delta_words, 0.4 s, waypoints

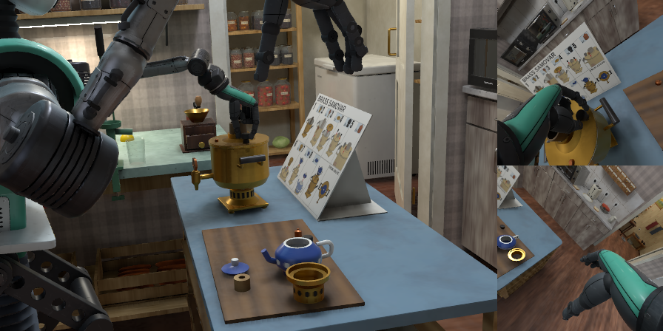R 65 79 752, 0 100 0, 91 -1 42, 96, tips 15 -12 123, 21 106 124, 4 106 125, -13 107 122, -28 104 102. L -27 326 1535, 1 100 0, -95 1 -30, 3, tips 0 -34 125, 29 -59 125, 7 -45 69, -10 -42 61, -22 -41 56. Base. Camera 546, -1 26 97, 100 5 0

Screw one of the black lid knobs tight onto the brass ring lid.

R right 0 L right 0 tipaway 0 open 14t513509500i487490500m500500499r500500500l500500500 B500500500
